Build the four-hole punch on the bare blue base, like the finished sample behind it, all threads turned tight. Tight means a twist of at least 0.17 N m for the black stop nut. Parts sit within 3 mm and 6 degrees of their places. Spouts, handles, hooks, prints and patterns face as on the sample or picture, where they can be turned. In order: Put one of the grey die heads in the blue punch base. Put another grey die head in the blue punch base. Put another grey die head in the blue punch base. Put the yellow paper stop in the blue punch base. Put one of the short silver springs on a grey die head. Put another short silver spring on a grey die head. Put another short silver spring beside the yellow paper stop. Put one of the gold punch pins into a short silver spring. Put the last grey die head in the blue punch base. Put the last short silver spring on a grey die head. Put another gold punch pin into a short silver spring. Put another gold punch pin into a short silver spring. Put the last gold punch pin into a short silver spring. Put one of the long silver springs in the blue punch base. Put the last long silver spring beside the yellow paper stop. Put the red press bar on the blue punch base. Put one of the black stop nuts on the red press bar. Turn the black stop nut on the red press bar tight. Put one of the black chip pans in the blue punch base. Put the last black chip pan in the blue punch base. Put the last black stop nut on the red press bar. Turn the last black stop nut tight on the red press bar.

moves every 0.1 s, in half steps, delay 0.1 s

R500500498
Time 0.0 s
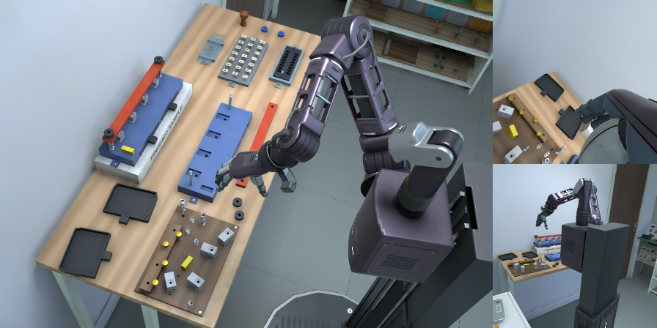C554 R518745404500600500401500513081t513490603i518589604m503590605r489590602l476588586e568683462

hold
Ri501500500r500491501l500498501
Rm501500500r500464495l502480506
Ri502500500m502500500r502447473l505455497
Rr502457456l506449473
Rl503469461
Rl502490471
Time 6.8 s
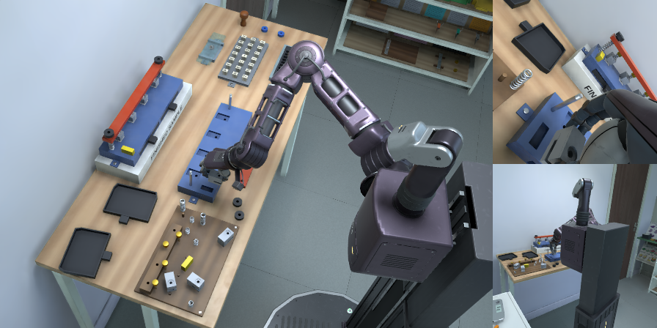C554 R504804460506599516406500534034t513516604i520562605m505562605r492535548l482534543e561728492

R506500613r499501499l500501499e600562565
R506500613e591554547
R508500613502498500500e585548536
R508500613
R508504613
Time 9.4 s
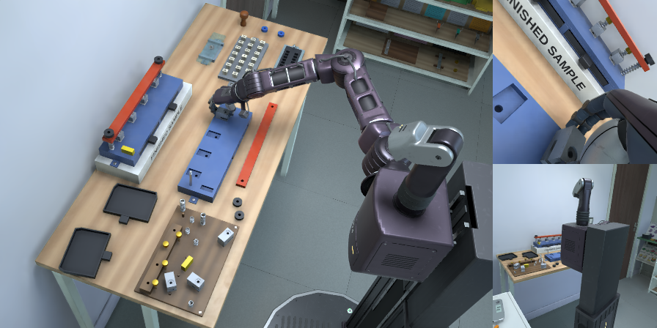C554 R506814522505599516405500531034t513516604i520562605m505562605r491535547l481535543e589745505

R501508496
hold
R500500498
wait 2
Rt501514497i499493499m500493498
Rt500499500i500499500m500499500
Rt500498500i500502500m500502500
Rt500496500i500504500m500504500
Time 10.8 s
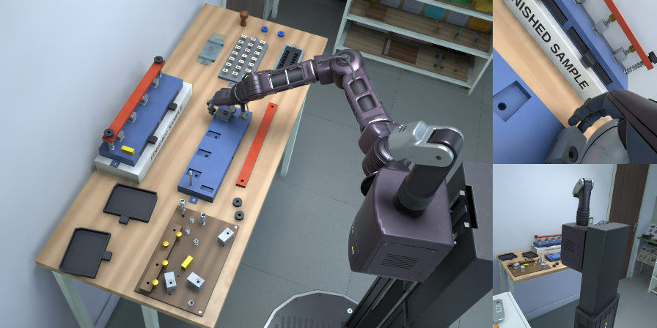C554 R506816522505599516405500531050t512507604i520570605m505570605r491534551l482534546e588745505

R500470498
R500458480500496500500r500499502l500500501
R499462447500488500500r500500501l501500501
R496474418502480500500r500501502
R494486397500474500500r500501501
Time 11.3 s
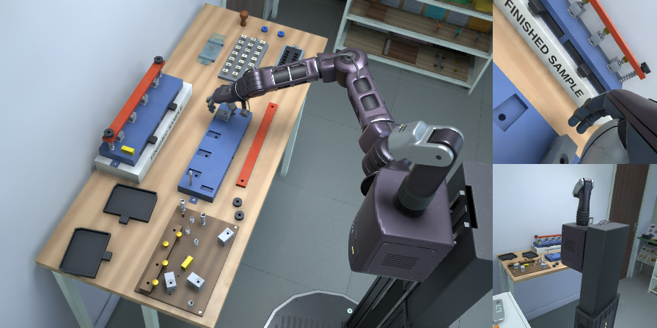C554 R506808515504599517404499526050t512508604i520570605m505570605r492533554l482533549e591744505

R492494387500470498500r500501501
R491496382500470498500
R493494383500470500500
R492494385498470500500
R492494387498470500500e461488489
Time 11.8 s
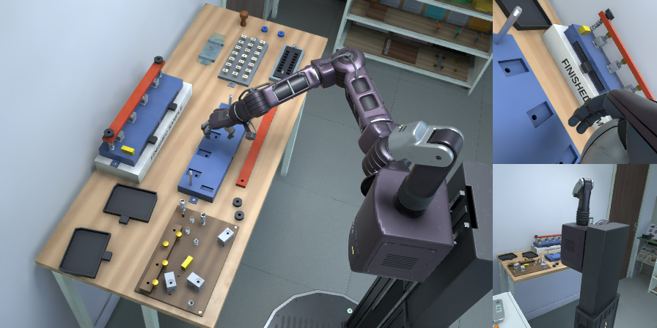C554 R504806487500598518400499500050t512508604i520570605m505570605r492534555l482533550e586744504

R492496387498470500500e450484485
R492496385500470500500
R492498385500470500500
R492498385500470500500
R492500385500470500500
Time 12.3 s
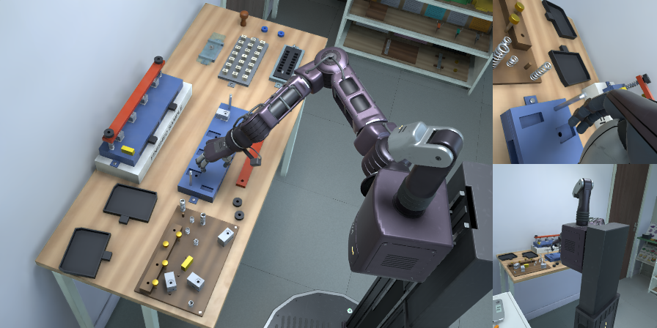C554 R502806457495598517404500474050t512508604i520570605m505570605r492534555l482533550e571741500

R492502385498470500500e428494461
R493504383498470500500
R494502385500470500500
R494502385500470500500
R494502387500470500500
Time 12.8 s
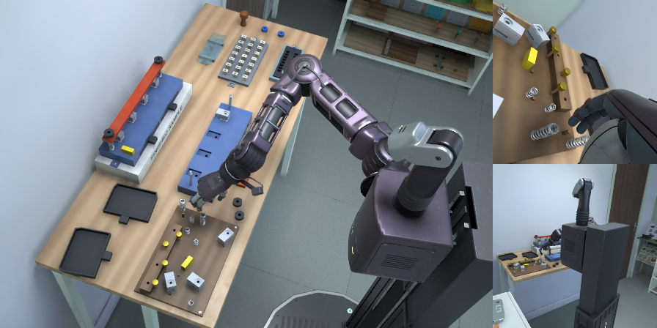C554 R500806428491598515414500449050t512508604i520570605m505570605r492534555l482533550e552741488

R492502385500470500500e434498437
R492504385498470500500e436494428
R492504385498472500500
R493502389500472502500
R494500397500472502500
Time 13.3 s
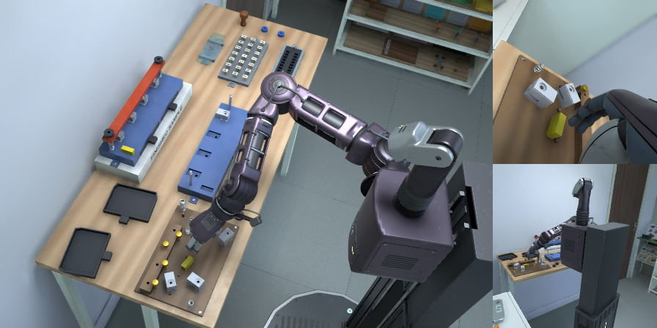C554 R497807398488599512430500428050t512508604i520570605m505570605r492534555l482533550e536741468

R495502414500476500500
R497502437500484500500
R499500459498490502500
hold
R503498496500500500500
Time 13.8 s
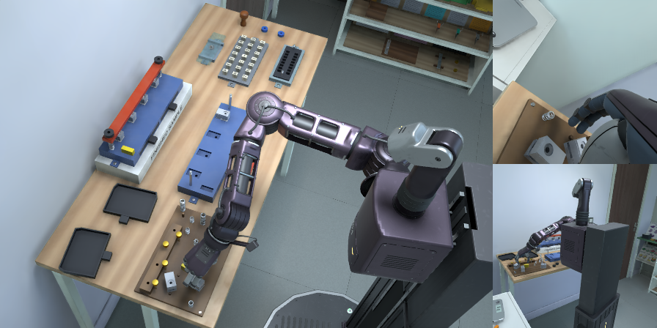C554 R496808381486598510443500418050t512508604i520570605m505570605r492534555l482533550e531742458

hold
hold
R498514500500498500500t500505500i500495500m500495500
R496524501e498512498
R496520501t500505500i500495500m500495500e500506500
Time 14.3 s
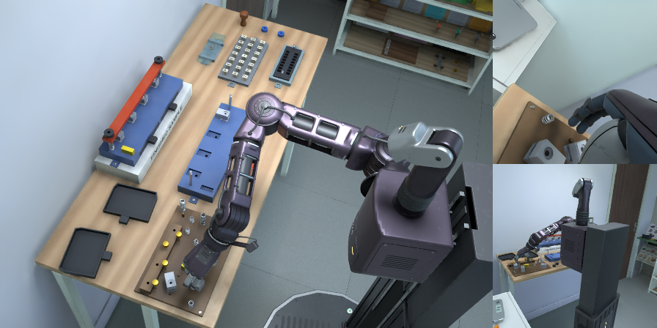C554 R496810381486599510443500418045t512510604i520568605m505568605r492534555l482533550e531743458

R498510500t500504500i500495500m500495500
R498522502t501500500i500499500m500499500
R495536503t500507499i500496499m500496499
R495540503t500502500i500499500m500499500
R496528501t500509499i500495500m500495499
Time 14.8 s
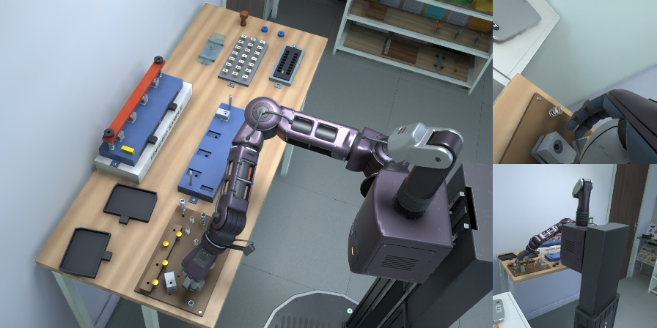C554 R495816382486599510443500418033t513517604i520562605m505562605r492534555l482533550e531748457

R500514500t500499500i500501500m500500501
Ri500501500m500501500
R502500498
hold
hold
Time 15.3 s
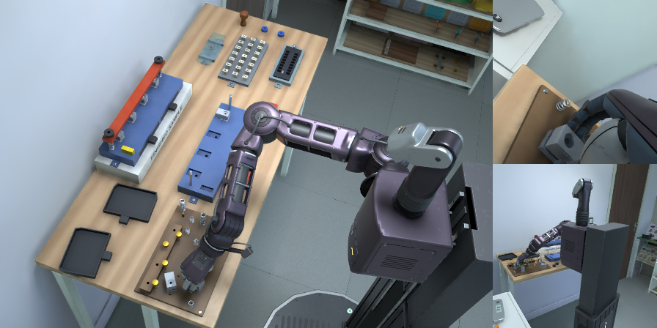C554 R494819383486599510443500418033t513517604i520562605m505562605r492534555l482533550e531749457

Rt500504500i500495500m500495500
hold
Ri500495500m500495500
Rt500503500i500495500m500495500
Rt500503500i500495500m500495500
Rt500503500i500497500m500495500
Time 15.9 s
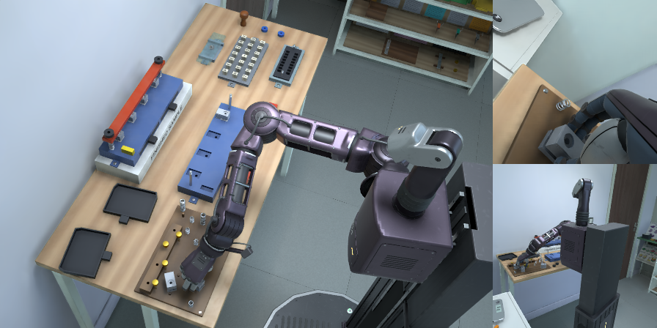C554 R494819383486599510443500418022t513521604i520555605m505556605r492534555l482533550e531749457

Rt500505499i499498499m500498499
Rt501515496i499494498m500495497r500500498l500500498
Rt502525491i498489496m499490495
Rt503525491i498488496m499489495r500500497
R500488498t503525491i498486496m499487495l501500498
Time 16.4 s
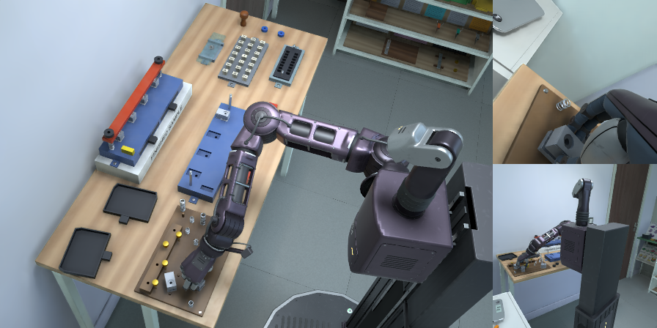C554 R494819383486599510443500418019t513523604i520554605m505554605r492534553l482533548e531749457

R501466496i499486495r500500498
R503452517500498500500r500500498l501500498
R506450556500496500500t502525490r500500498l500500498
R506454589500494500500e540446574
R508460603500494500500i498488496r499500498l500500498e549446578
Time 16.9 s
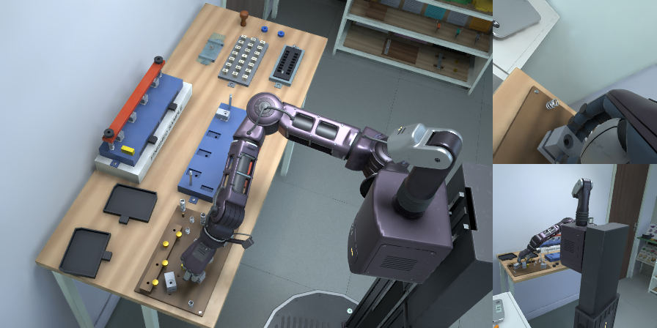C554 R494810390486599509445500417018t513523604i520553605m505553605r492534550l483533545e535740467

R509466609500492500500e559450580
R509476611500492500500e564458574
R507484611500492500500e567480571
R508490613502492500500i498487495r500501499l500501500e572502572
R508494615502492500500
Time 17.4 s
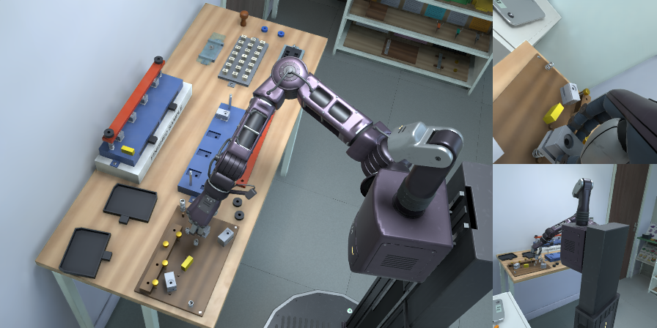C554 R496804419485599508450499413018t513523604i520554605m505554605r492533549l482533544e552733486

R507498617502492500500
R508500615502492500500
R508502613500492498500r500501499l500501499
R508500615500492500500
R508500613502492500500
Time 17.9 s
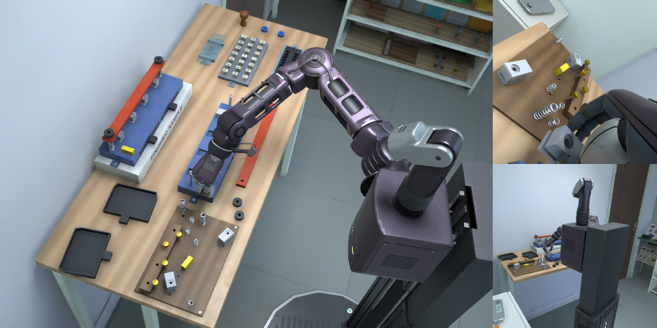C554 R497804450485599507456499410018t513523604i521553605m505554605r492535547l482534543e569740499

R508502615502492500500e540516517
R506502613502492500500e525510510
R506506613502492500500e517510507
R506512613502492500500
R507518609502492500500
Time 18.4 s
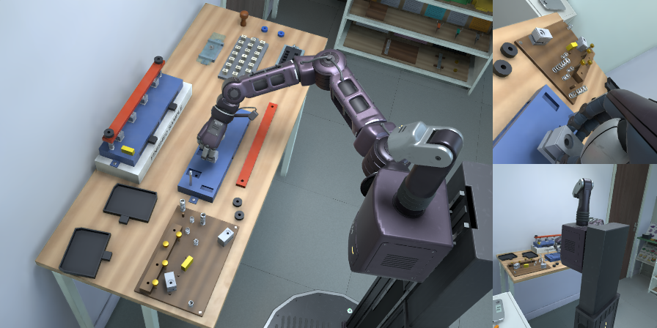C554 R499805480484599506462500407018t513523604i521553605m505554605r492535547l482535543e576744501

R506522603502492500500
R507520587
R505516562502496500500
R504508535
R502502513
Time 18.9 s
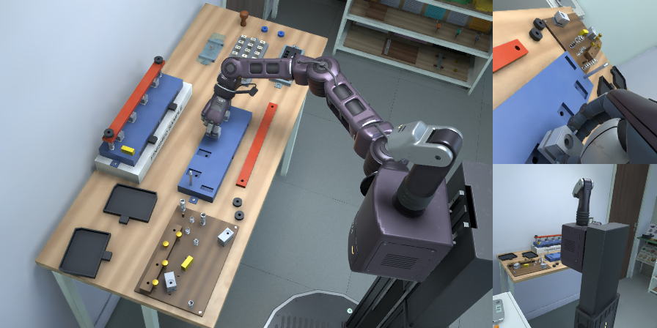C554 R500811503483598505467499405018t513523604i521553605m505554605r492535547l482535543e571749499

hold
R501498496
hold
hold
hold
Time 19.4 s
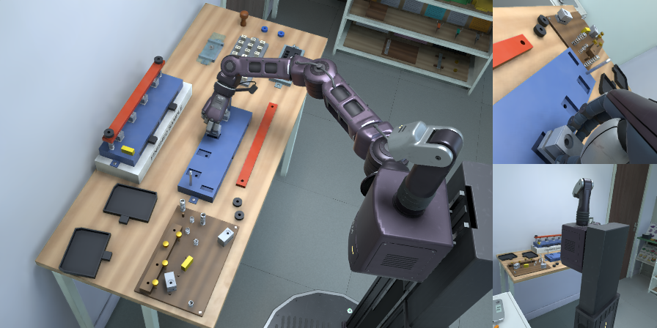C554 R500811504483598506467500405018t513523604i521553605m505554605r492535547l482535543e571750499

R503500496
R505504497498500500500
R505506497
R502508498
R500508498
R501508496
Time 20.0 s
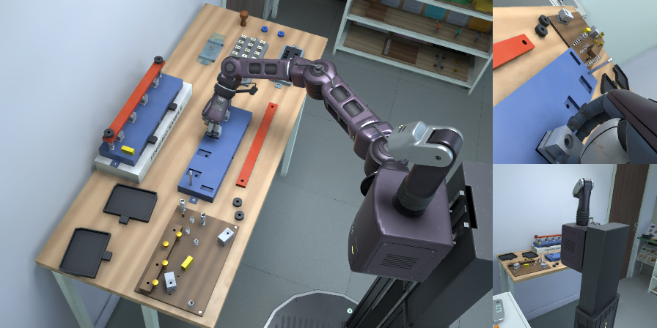C554 R500813504484599505467499405018t513523604i521553605m505554605r492535547l482535543e570751499

R503508496
R502508498
R502506498
hold
hold
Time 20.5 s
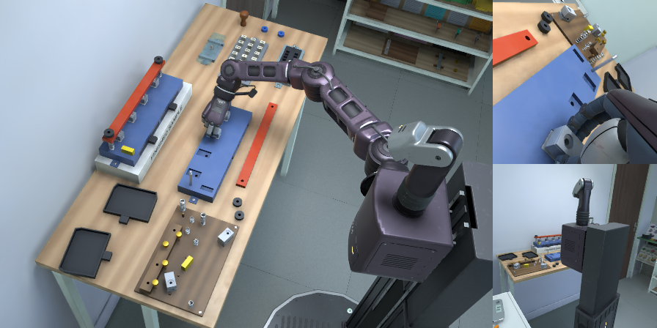C554 R500815504484599505467499406018t513523604i521553605m505554605r492535547l482535543e570752499

Rt501513496i498493498m500494497r500501500
Rt501500500i500499500m500499500r500500499
Rt500498500i500502500m500502500r500499500
Rt500496500i501504500m500504500r500499500
Rt500491500i500511500m500511500r500500501l500500501
Rt500486500i500515500m500515500r500500505l500499504
Rt500491500i499511500m500511500r500499504
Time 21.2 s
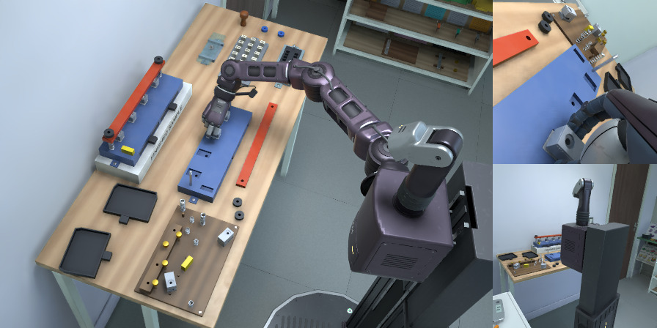C554 R501815504484599505467499405039t512513604i521564606m505565606r492534549l482534544e570752499

Rl500499502
Rr500500502l501499503
Rr500500502
R500490498l501499502
R501472496r500500502l500500502
R504460480500502500500e521472510
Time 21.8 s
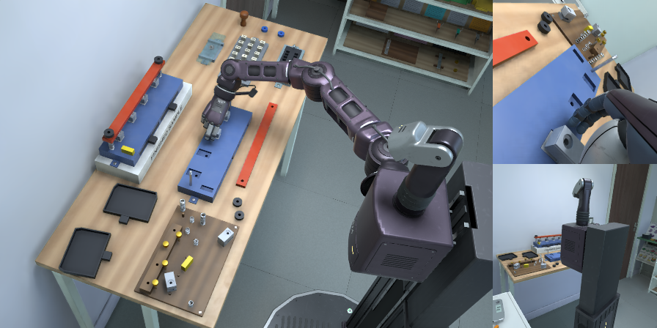C554 R500813504484599505467499406049t512508604i520569605m505570605r492534553l482532549e570751499

R508460453500506500500r500500502
R512470423498510498500
R513484403497512495500
R513494393497514493500
R514498389497514493500e517488507
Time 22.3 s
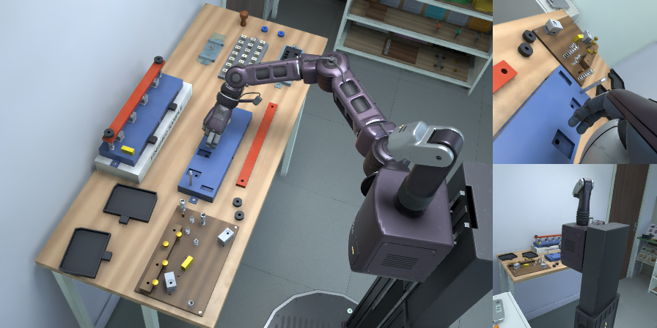C554 R503807484487599505459500409049t512508604i520570605m505570605r492534555l482533550e579745503

R515498391495514495500
R515498391495514495500
R515500391495514495500
R515500391495514493500e475480490
R515500391497514493500e462472485
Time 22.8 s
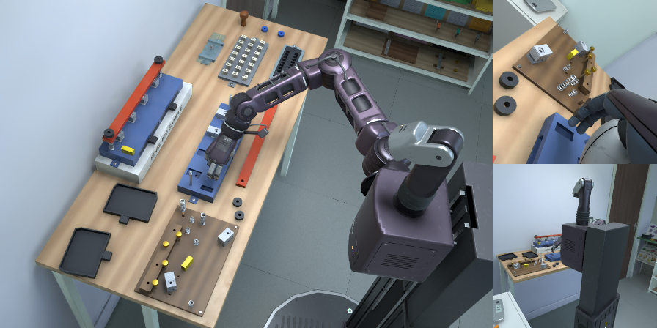C554 R507807457492600504448499415049t512509604i520570605m505570605r492534555l482533550e577742502

R514500391497514495500
R515500391495514495500
R515500393495514493500
R514500397497514493500
R514500401497514495500
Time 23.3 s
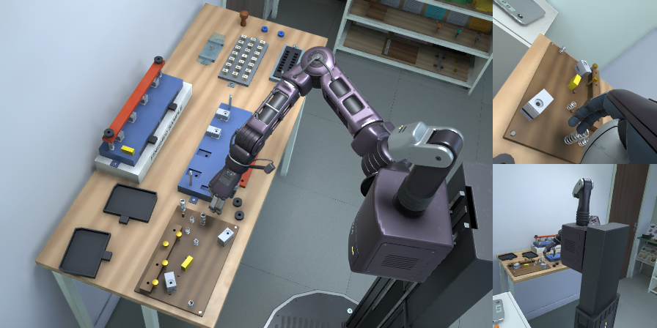C554 R511808429498600502438500421049t512509604i520570605m505570605r492534555l482533550e563737495

R511500417496512497500
R509498441496508497500
R504498464498506498500
R503498484
hold
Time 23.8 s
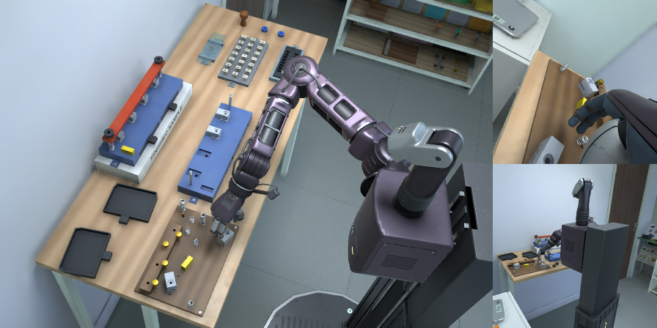C554 R513807416500600500433500426049t512509604i520570605m505570605r492534555l482533550e555740490

hold
hold
R500514498500498500500
R498530498
R498544498500498500500
R500548498
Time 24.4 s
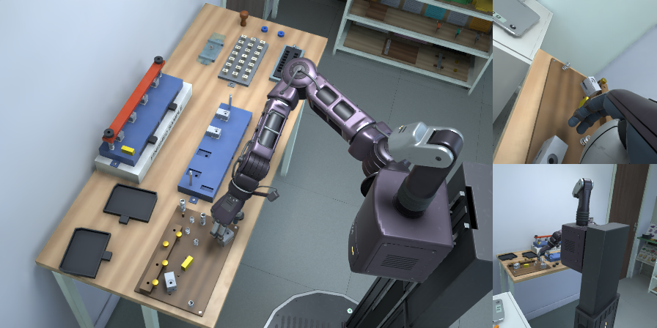C554 R512811416500600500434500425049t512509604i520570605m505570605r492534555l482533550e554744489

R500540500
R500526498
R500512498e496500497
Re498494500
hold
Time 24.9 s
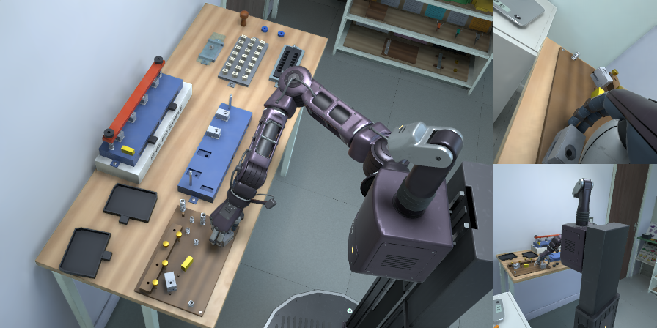C554 R512819416500600500434500425049t512509604i520570605m505570605r492534555l482533550e553747488

hold
hold
Rt500506500i500495500m500495500
hold
Ri500495500m500495500
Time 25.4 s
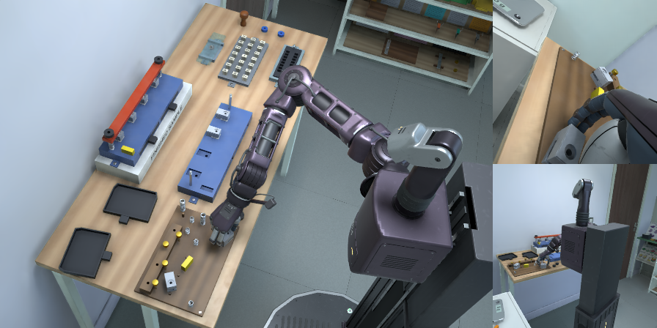C554 R512819416500600500434500425041t512512604i520566605m505566605r492534555l482533550e553747489

Rt500504500i500495500m500495500
Rt500504500i500495500m500495500
Rt500500501i500499500m500499500
Rt501510498i500496499m500496498r500500499l500500499
Rt502521495i499491498m500491497r500500497l501500498
Rt503528492i499487497m500488496
Rt502526493l501500498
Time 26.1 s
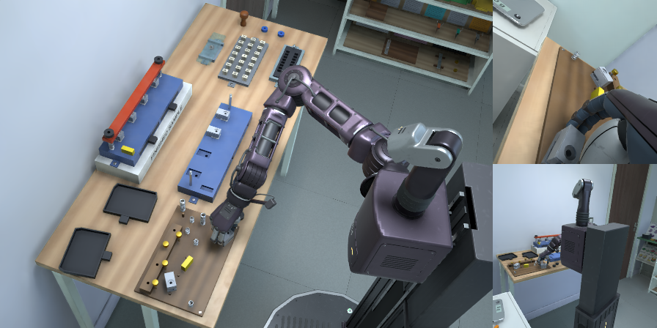C554 R512819416500600500434500425035t513516604i520563605m505563605r492534553l482533549e553747489

R503490496t502526493i499485497m499486496r500500498l500500498
R503472496r500500498l500500498
R497454506500504500500t503527492i498486497r500500498l500500498
R488444520500514500500
R481442535500526500500r500500498l500501498
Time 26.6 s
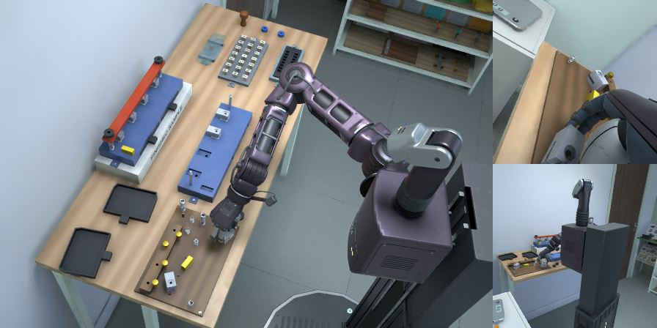C554 R512813417500600500432500426034t513516604i520562605m505562605r492533551l482533546e555742490

R477446547500534500500
R477452551500536500500
R474458552500536500500t502527492r499501499l500501499
R472462552500536500500
R474470552500538500500
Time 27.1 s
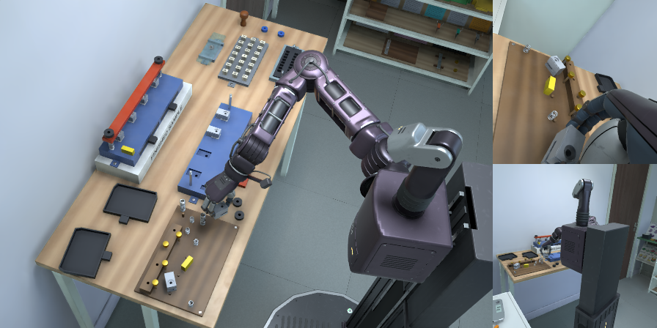C554 R505801430500600499413500450034t513516604i520562605m505562605r492534549l482534544e563738495

R474472554502538500500r500501499l500501499
R474472554502538500500e515484507
R474472552502538500500
R472472552500538500500
R474476552500536500500
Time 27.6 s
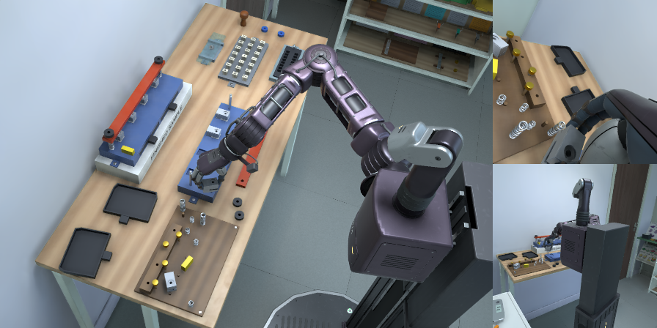C554 R498794444500600500402500482034t513516604i520562605m505562605r492535547l482535543e567735497

R475476550500536500500r500501499
R475482550502538500500
R474488552502538500500
R475512550502534500500
R478546545502530500500
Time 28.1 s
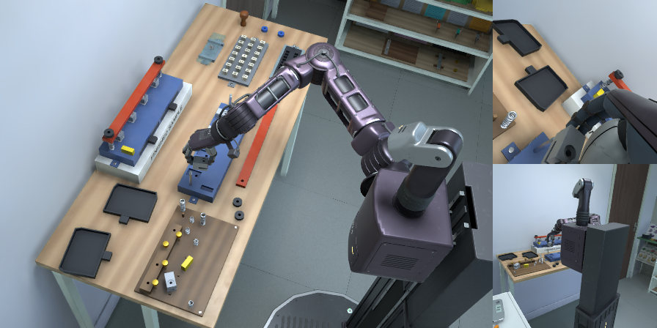C554 R491790459500600499401500515034t513516604i520562605m505562605r492536547l482535543e567735497

R484572534500524500500e485528495
R490586523500516502500e481534493
R494578513502510502500e485528493
R499558506502506500500
R500532502
